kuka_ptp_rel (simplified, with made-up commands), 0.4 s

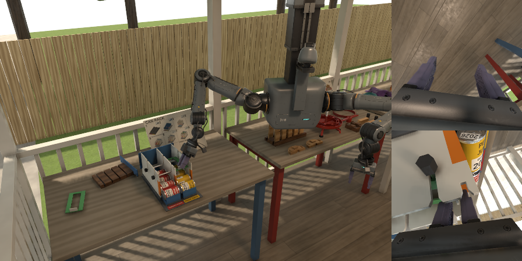R joints 47 126 -80 126 -31 -26 151, 264 -666 968, 39 -46 -79, 85 51 12, 19. L joints 106 50 -113 117 -76 5 -56, 425 249 949, 0 -1 -100, -54 -84 1, 74. Torso joints 402. Base. Camera 1642 -523 1872, -89 -4 -44, -2 100 -4

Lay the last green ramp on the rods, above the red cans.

R: PTP_REL {A1 -0.50, A2 3.91, A3 6.33, A4 -0.19, A5 -5.33, A6 6.22, A7 -2.45}
R: GRIP(26.0)
